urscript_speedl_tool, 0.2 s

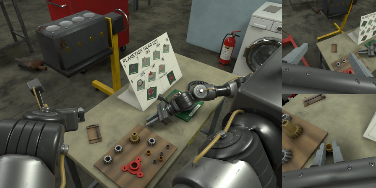R 46 804 743, -78 62 -7, -9 0 100, 18. L -222 418 413, -25 56 79, 97 8 24, 110. Base. Camera 821, 1 64 77, 100 -1 0

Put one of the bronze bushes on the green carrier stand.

speedl(in_tool([0.004, -0.001, -0.002, 0.00, 0.00, 0.00]), a=5) # right
rq_move(255) # right
speedl(in_tool([0.000, 0.000, 0.000, 0.00, 0.00, 0.00]), a=5) # left
rq_move(0) # left
set_base([0.000, 0.000, 0.00])
